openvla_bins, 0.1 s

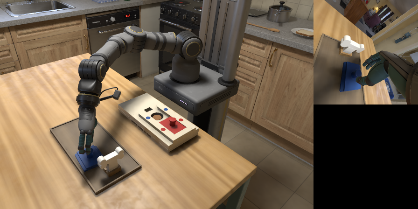R -197 118 710, -13 86 49, 0 49 -87, 35, tips 13 15 104, 17 63 106, 3 63 105. Base. Camera 565, 2 -83 -56

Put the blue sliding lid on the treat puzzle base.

128 132 130 128 128 128 82 128 130 128 128 126 128 128 126 128 128 128 128
